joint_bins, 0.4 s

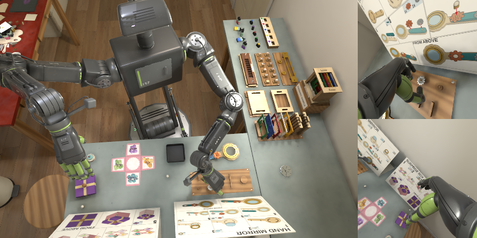R joints 0 123 31 106 111 -74 35, 411 -338 1221, -1 1 -100, 100 -5 -1, 96, tips 15 -12 123, 21 106 124, 4 106 125, -13 107 122, -28 104 102. L joints 72 14 -85 71 36 -82 87, 615 74 828, 0 1 -100, -90 -44 0, 29, tips 16 -16 107, 16 -77 108, 6 -44 74, -10 -40 66, -21 -39 59. Torso joints 391. Base. Camera 711 -146 1940, -40 17 -90, 38 92 1

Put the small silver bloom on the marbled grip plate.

128 128 128 128 128 128 128 255 128 128 128 128 128 128 128 128 128 128 128 128 128 128 128 123 126 127 122 124 133 130 54 129 126 127 129 131 127 128 128 126 128 128 126 128 127 126 128 128 128 128
